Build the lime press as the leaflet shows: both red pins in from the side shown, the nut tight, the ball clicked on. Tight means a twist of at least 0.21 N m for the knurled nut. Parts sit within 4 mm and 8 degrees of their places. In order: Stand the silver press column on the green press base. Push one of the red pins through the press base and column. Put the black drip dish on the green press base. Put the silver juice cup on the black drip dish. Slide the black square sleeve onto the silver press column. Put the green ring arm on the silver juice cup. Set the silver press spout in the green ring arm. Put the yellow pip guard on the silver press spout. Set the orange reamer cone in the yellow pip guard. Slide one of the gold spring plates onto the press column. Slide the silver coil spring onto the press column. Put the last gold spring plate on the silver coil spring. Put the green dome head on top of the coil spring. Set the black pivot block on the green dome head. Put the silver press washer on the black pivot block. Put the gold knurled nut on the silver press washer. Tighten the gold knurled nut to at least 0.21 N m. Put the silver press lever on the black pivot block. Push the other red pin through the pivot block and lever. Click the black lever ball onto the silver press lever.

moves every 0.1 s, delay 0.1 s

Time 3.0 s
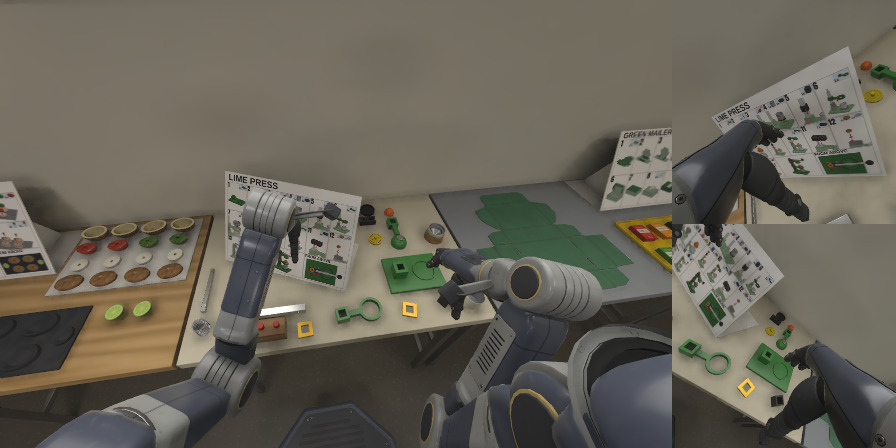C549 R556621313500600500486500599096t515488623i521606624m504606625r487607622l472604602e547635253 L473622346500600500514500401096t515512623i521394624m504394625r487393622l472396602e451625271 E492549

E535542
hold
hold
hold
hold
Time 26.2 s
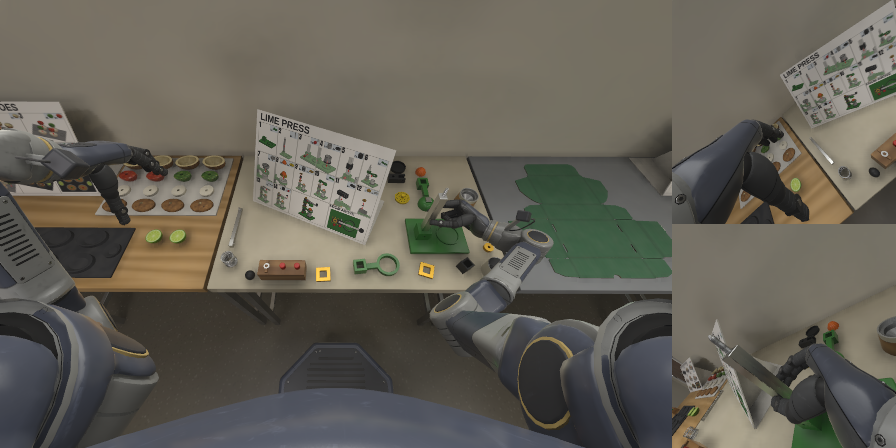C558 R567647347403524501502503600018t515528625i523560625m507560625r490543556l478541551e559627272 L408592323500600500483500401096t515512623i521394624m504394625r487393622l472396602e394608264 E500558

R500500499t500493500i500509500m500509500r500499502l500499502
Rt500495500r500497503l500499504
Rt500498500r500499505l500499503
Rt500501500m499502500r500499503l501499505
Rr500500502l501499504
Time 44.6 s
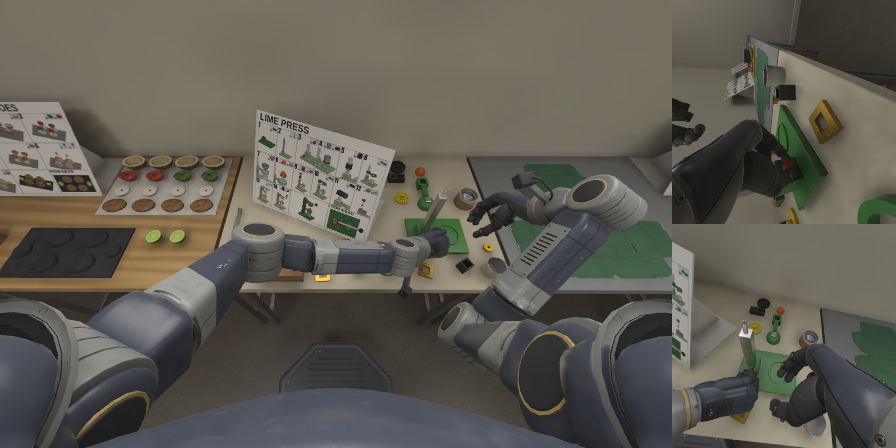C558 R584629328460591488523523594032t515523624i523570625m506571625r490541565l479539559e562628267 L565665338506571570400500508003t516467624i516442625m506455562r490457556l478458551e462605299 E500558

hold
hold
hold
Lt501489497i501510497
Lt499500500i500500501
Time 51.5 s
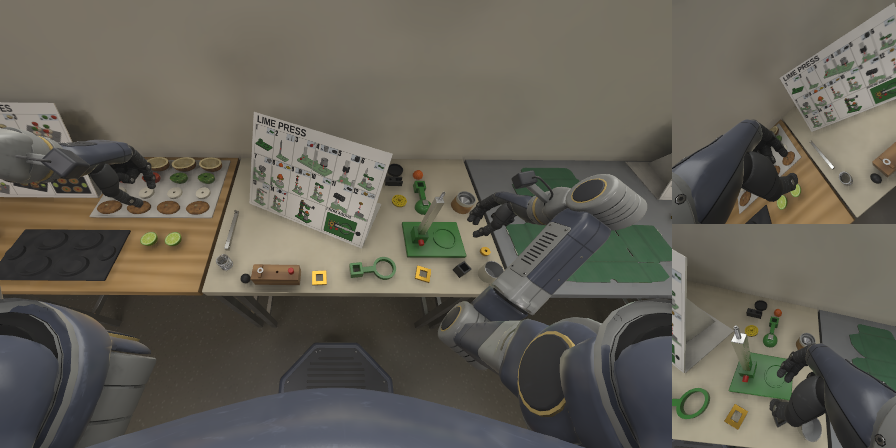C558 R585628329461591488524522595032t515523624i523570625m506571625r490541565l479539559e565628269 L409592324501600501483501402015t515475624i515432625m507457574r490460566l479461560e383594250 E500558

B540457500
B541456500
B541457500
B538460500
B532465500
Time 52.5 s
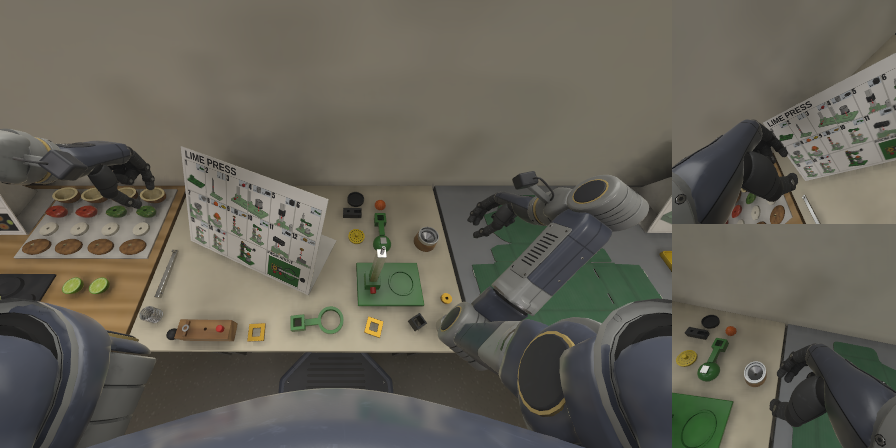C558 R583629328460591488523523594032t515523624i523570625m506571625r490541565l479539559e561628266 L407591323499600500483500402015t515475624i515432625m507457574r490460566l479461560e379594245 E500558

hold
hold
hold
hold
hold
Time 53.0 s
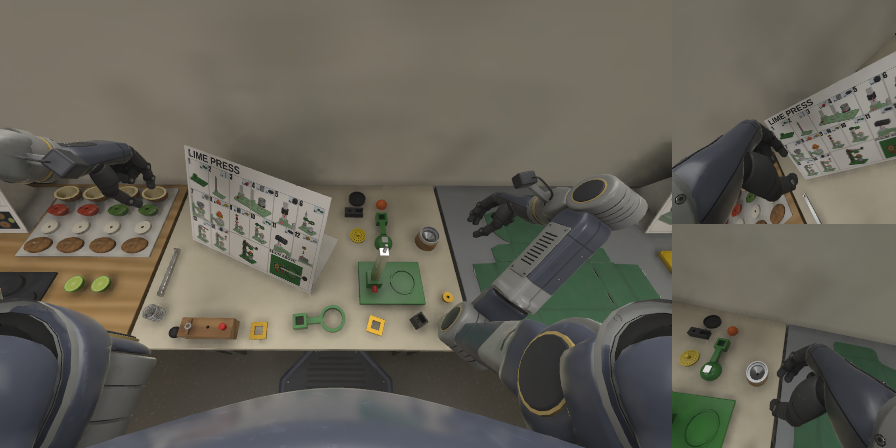C558 R584629329460591488523523594032t515523624i523570625m506571625r490541565l479539559e563628267 L408591324500600500483500402015t515475624i515432625m507457574r490460566l479461560e381594247 E500558

hold
hold
R490504507501497499500t500498500i500503500m500502500
R480509516502494498500t500489500i500511500m500511500
R471514523503491496500t500481500i500519500m500519500
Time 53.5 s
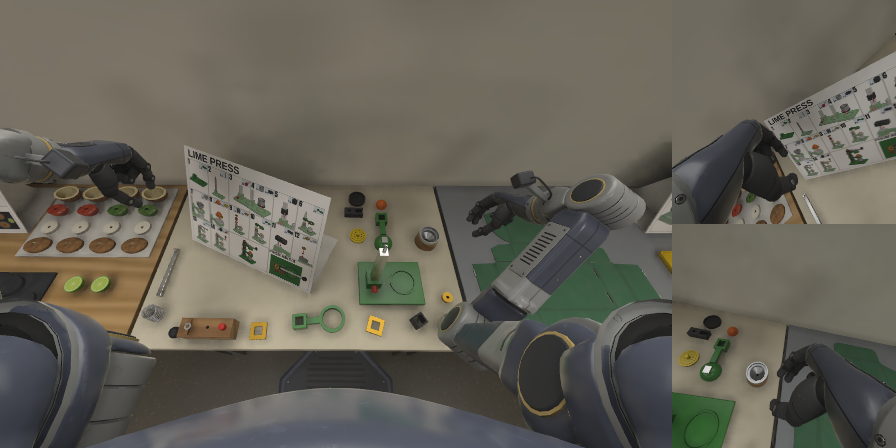C558 R582630330461591488522522595033t515523624i523571625m506571625r490541565l479539559e562628267 L408591324500600500483500402015t515475624i515432625m507457574r490460566l479461560e381594248 E500558

R465516528504490495500t500482500i500518500m500518500
R461517529505489495500
R461518529505488495500
R462518529505488495500
R462518530505488495500t500499500
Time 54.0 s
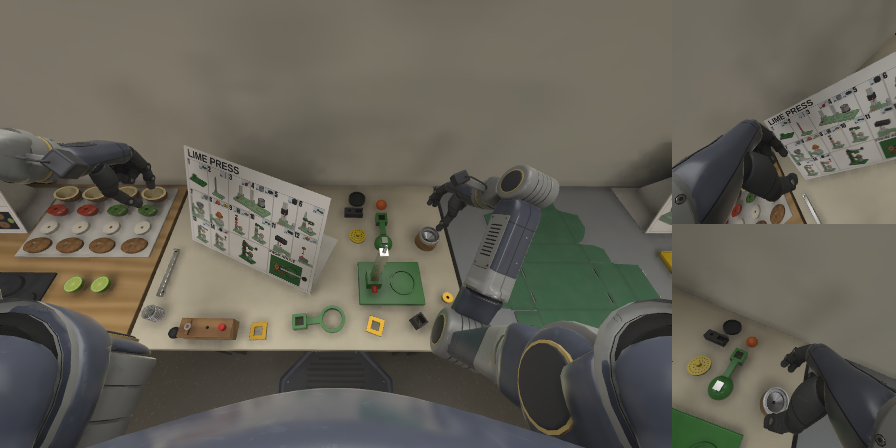C558 R564639345471595487504515599074t515503625i523592625m506591625r490541565l479539559e558629265 L408591324500600500483500402015t515475624i515432625m507457574r490460566l479461560e381594247 E500558

R461518530505487495500
R461518530506487495500
R462517530506487495500
R462517530506487494500
R462516530506486494500
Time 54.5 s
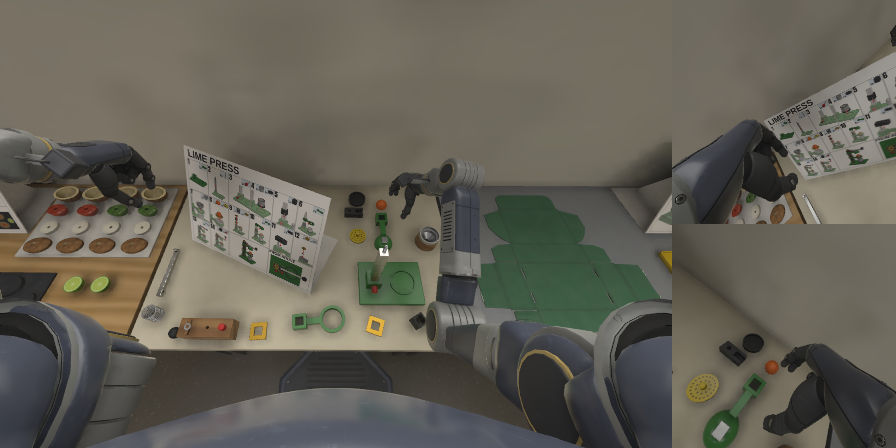C558 R543649362484598490481507598075t515502625i523592625m506592625r490541565l479539559e555627271 L408591324500600500483500402015t515475624i515432625m507457574r490460566l479461560e381594247 E500558

R461515530506486494500
R462514530506486494500
R464514528506486495500
R470511522505489496500
R479506516504492497500
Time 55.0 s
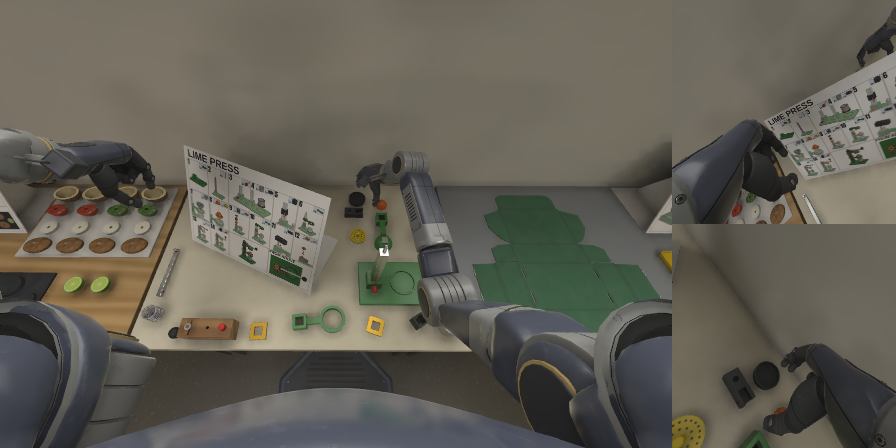C558 R522658378497600496456502590075t515502625i523592625m506592625r490541565l479539559e552621283 L408592323500600500483500402015t515475624i515432625m507457574r490460566l479461560e381594247 E500558

R490502508
hold
R501499499501500500500
hold
R501501500
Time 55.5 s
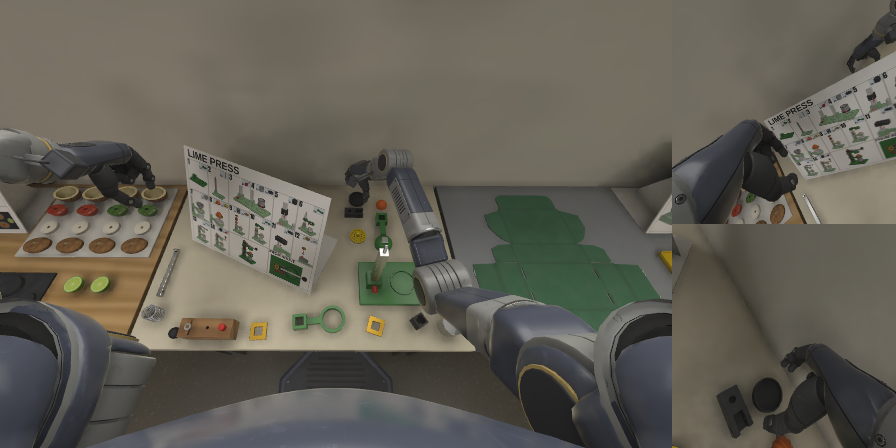C558 R516660383500600500450500586075t515502625i523592625m506592625r490541565l479539559e550619287 L408591323500600500483500402015t515475624i515432625m507457574r490460566l479461560e381594247 E500558

R502510501
R502518501501500500500
R502519500
R502515499
R501513499
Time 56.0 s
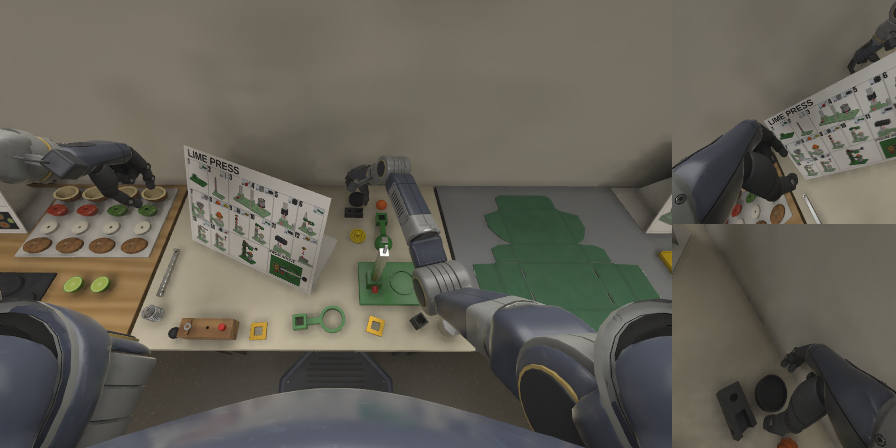C558 R517666383500600500450500586075t515502625i523592625m506592625r490541565l479539559e550619287 L408592323500600500483500402015t515475624i515432625m507457574r490460566l479461560e381594247 E500558

R501512499
hold
R501501499
hold
hold
hold
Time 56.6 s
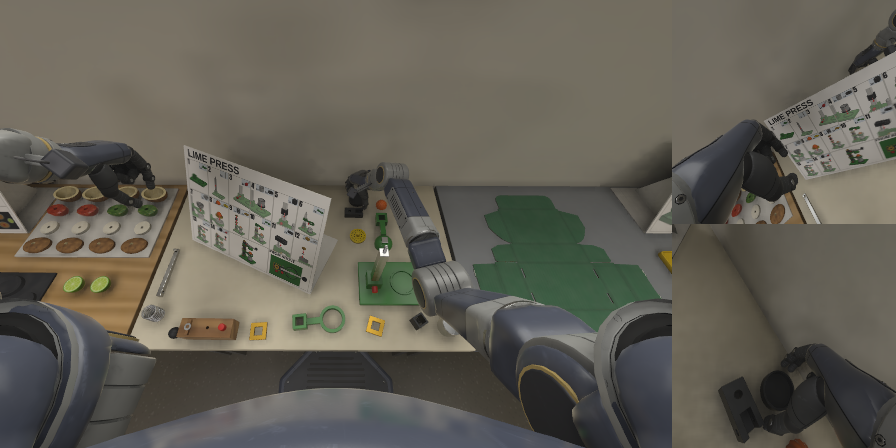C558 R517671383500600501450500586075t515502625i523592625m506592625r490541565l479539559e550619286 L408591323500600500483500402015t515475624i515432625m507457574r490460566l479461560e381594247 E500558

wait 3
Rt500504500i500496500m500495500
hold
Rt500504500i500495500m500495500
Rt500504500i500495500m500495500
Rt500504500i500495500m500495500
Rt500504500i500495500m500495500
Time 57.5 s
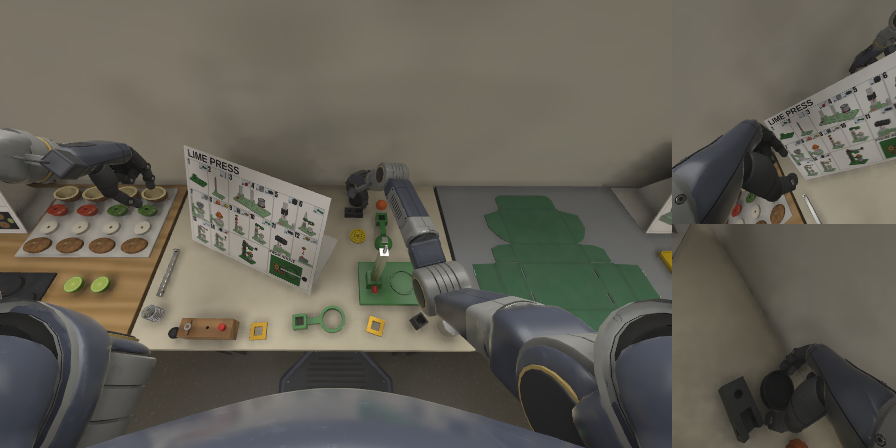C558 R517671383500600501450500586063t515507625i523585625m506585625r490541565l479539559e550619286 L408591323500600500483500402015t515475624i515432625m507457574r490460566l479461560e381594247 E500558

Rt500504500i500495500m500495500
Rt500504500i500495500m500495500
Rt500504500i500495500m500495500
Rt500500499i501500500m500499500
Rt500507500i500498500m500497499
Rt501514499i500495499m500495498r500500497l500500498
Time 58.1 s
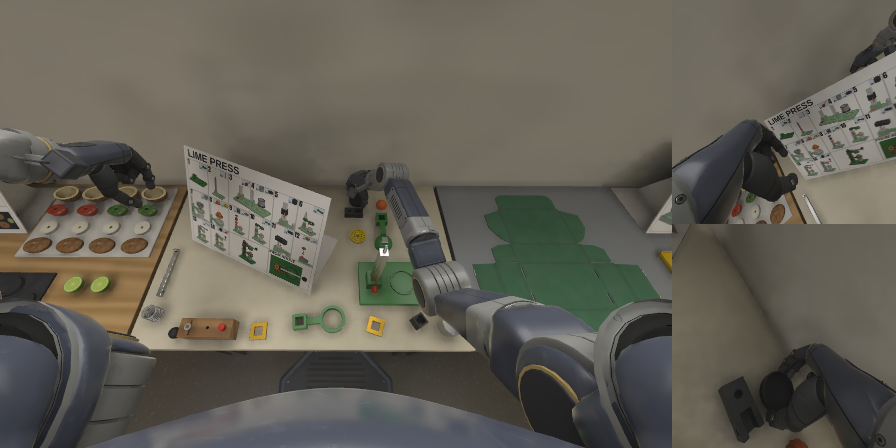C558 R517671384500600501450500586055t515510624i524579626m506579626r490541565l479539559e550619286 L408591323500600500483500402015t515475624i515432625m507457574r490460566l479461560e381594247 E500558

Rt501519498i499492499m500492498l501500497
Rt501517498r500500497
Rt501518498i499490499m500490498r500500497l501501497
hold
Rr500500497l500500498
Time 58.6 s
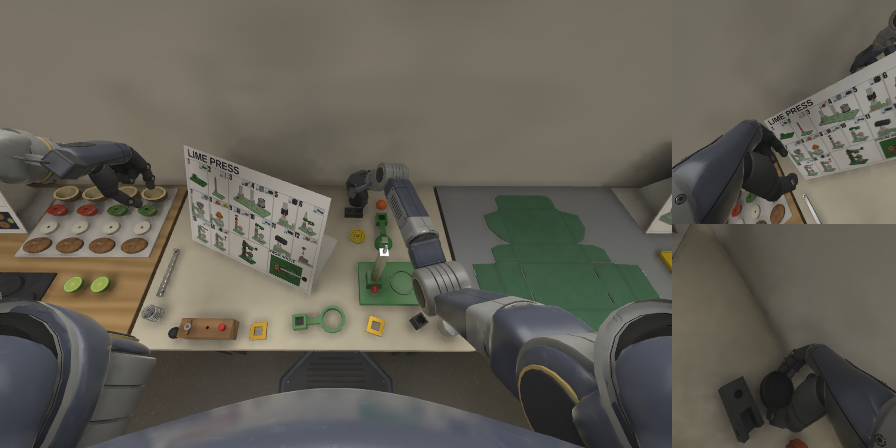C558 R517671383500600501450500586052t515512624i524579625m506578625r490541561l479540555e550619286 L408591323500600500483500402015t515475624i515432625m507457574r490460566l479461560e381594247 E500558

Rr500501497l500500498
hold
R502494499t501519498r500501498l500501498
R502484499
R501476496r499501498
R500473490
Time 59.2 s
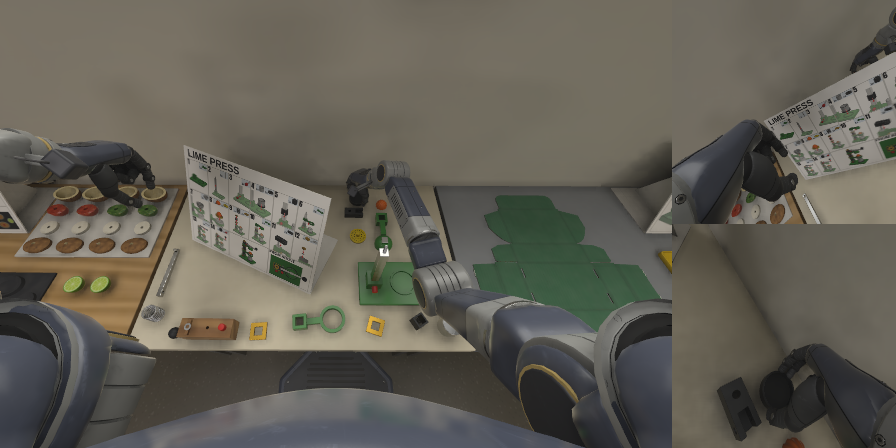C558 R517668383500600501450500586052t515512625i524579625m506578625r490542557l479540552e550619286 L408591323500600500483500402015t515475624i515432625m507457574r490460566l479461560e381594247 E500558

R501470482m500492499l500501499
R501464474
R501461469
R501461468
R501466472
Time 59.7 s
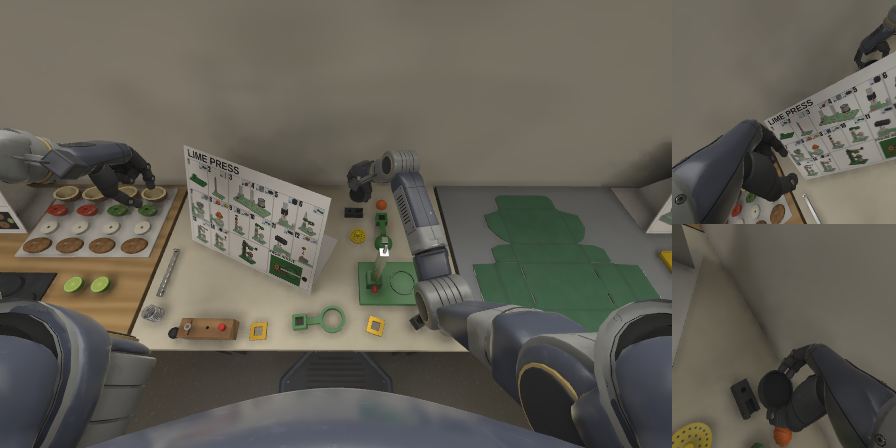C558 R517651373500600501450499586051t515512625i524579625m506577626r490542556l478541551e551623280 L408591323500600500483500402015t515475624i515432625m507457574r490460566l479461560e381594247 E500558

R501473478
R501483486
hold
hold
hold
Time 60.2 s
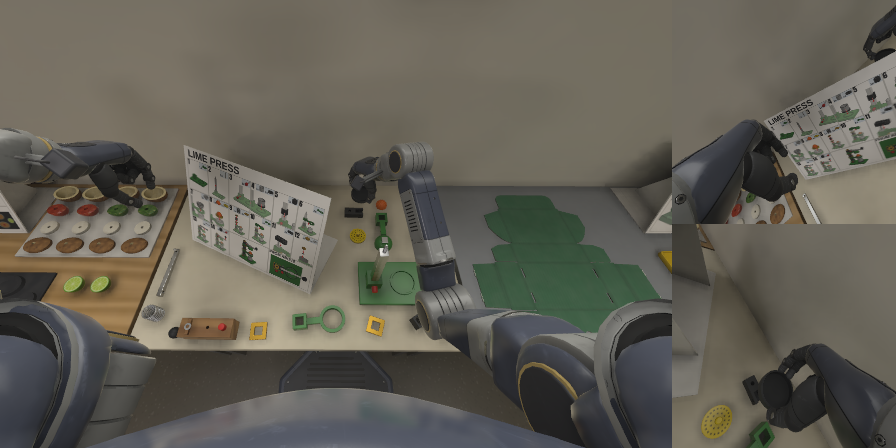C558 R517639364500600501450499586051t515512625i524579625m506577626r490542556l478541551e552625277 L408592324500600500483500402015t515475624i515432625m507457574r490460566l479461560e381594247 E500558

B498498500
B491494500
B481487500
B471480500
R503497494 B462474500
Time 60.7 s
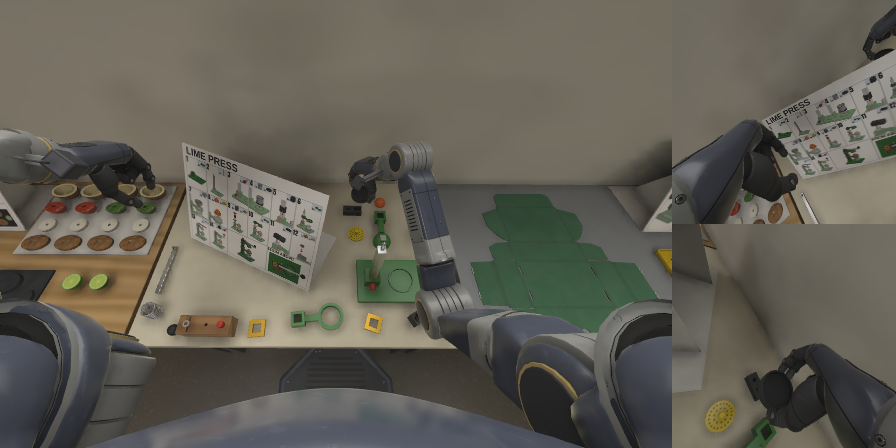C559 R518639363501600500450500586051t515512625i524579625m506577626r490542556l478541551e553624275 L408592323500600500483500402015t515475624i515432625m507457574r490460566l479461560e383594245 E500558

B455470500
B450467500
B447465500
B447464500
B448464500
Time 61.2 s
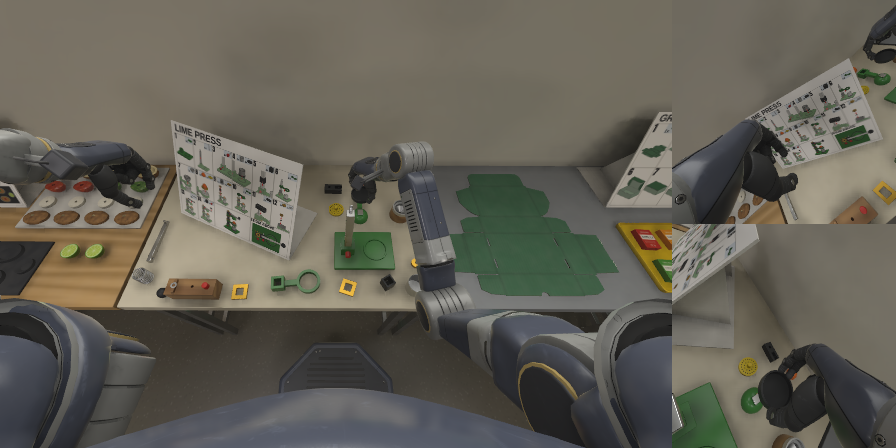C558 R517639363500600501450500586051t515512625i524579625m506577626r490542556l478541551e552625277 L408591323500600500483500402015t515475624i515432625m507457574r490460566l479461560e381594247 E500558

B451467500
B456470500
B463475500
B471480500
B481487500
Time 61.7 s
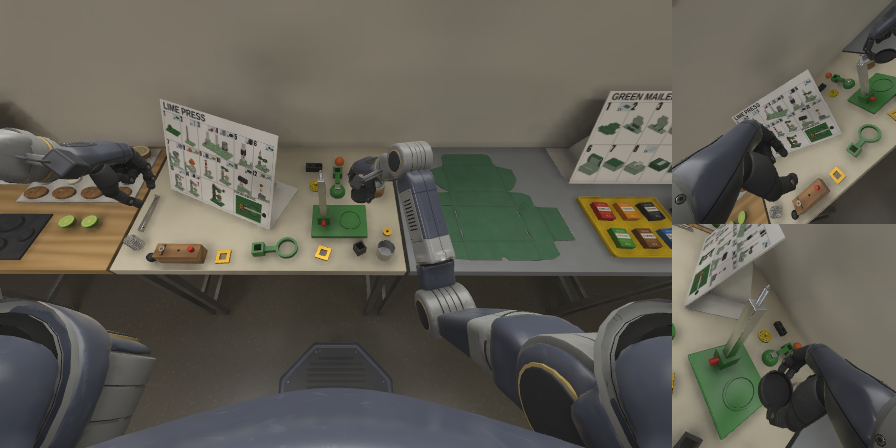C558 R517638364500600501450499586051t515512625i524579625m506577626r490542556l478541551e551625279 L408591324500600500483500402015t515475624i515432625m507457574r490460566l479461560e380594249 E500558

B491494500
hold
hold
hold
hold
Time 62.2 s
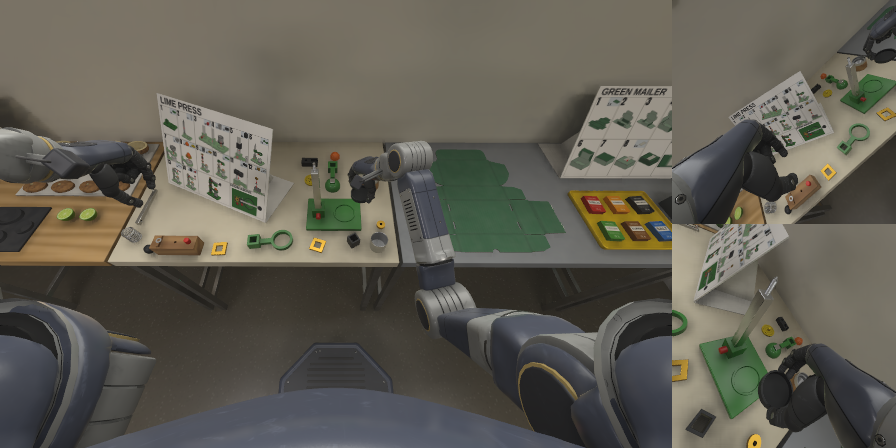C558 R517639364500600501450500586051t515512625i524579625m506577626r490542556l478541551e552624277 L408592324500600500483500402015t515475624i515432625m507457574r490460566l479461560e381594247 E500558

hold
hold
hold
hold
hold
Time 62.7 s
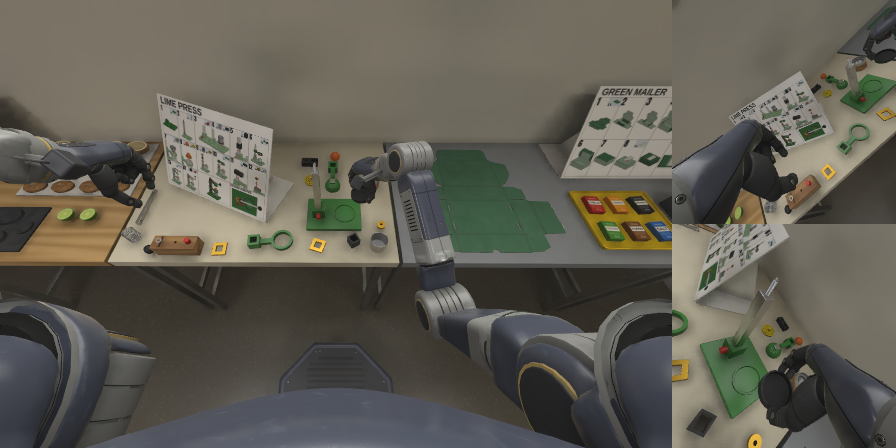C558 R517639364500600501450500586051t515512625i524579625m506577626r490542556l478541551e551625278 L408591324500600500483500402015t515475624i515432625m507457574r490460566l479461560e381594247 E500558

R498504500500504500500
R494510500500509500500t502518498i498490499m500492498r500501500
R491517501500514500500
R489523502500516500500
R488528503500517500500
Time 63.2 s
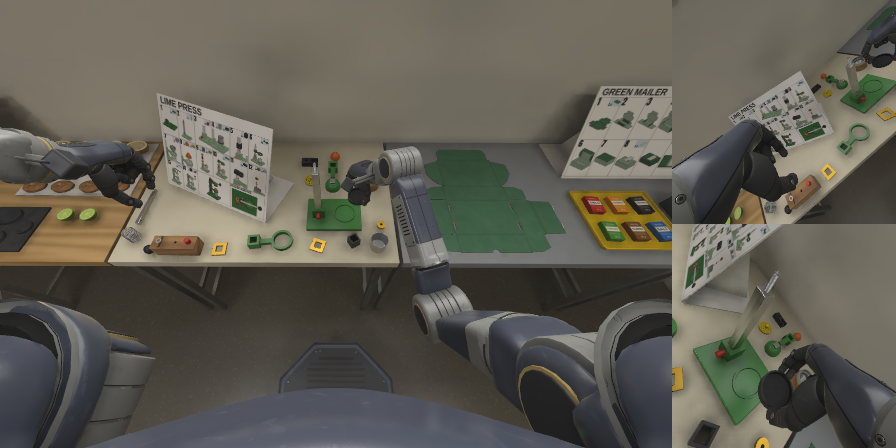C558 R514643364500600500461500592051t515512625i523579626m506577625r490543556l478541551e550625276 L408591323500600500483500402015t515475624i515432625m507457574r490460566l479461560e381594247 E500558

R488530503501518500500
R488530502501517500500
R489529502500516500500
R492523502500513500500
R494515501501510500500
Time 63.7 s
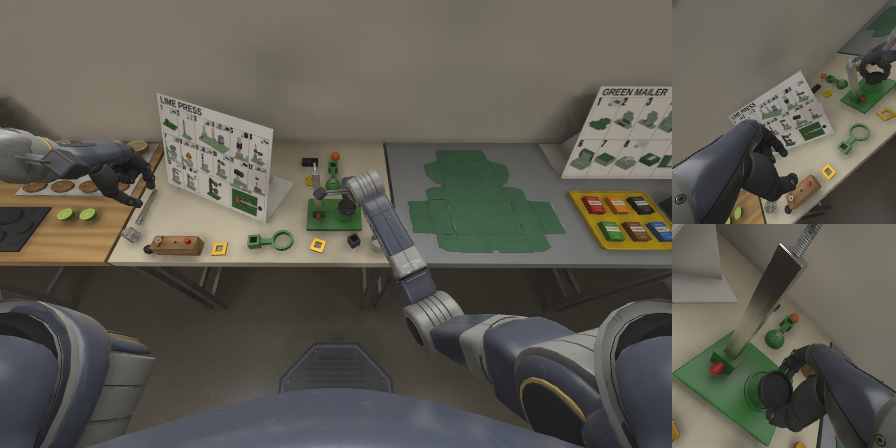C558 R508659366501600500492501600051t516512625i523579626m506577625r490543556l478541551e546626273 L408591324500600500483500402015t515475624i515432625m507457574r490460566l479461560e381594247 E500558

R497508500
hold
R501499499500500501500
hold
Rt500518498
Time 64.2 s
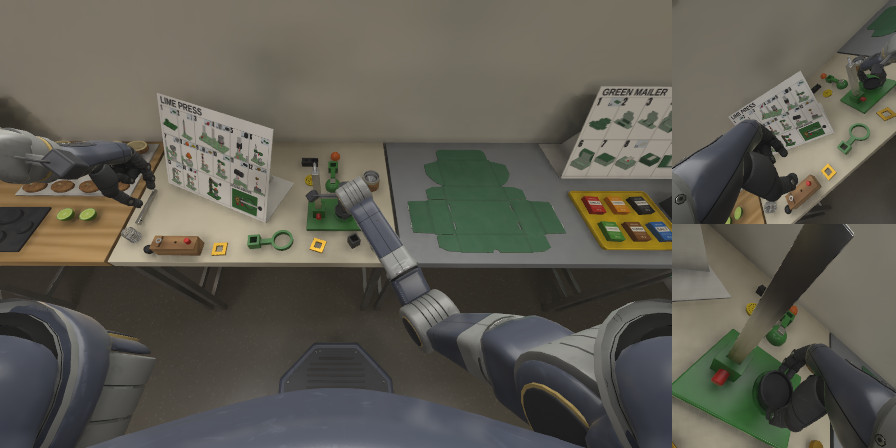C558 R506664367500600500501500600051t516512625i523579626m506577625r490543556l478541551e545626273 L408591323500600500483500402015t515475624i515432625m507457574r490460566l479461560e381594247 E500558

R501500499
R503503499501500502500
R505507500502500504500
R504507500502500504500
R503506500
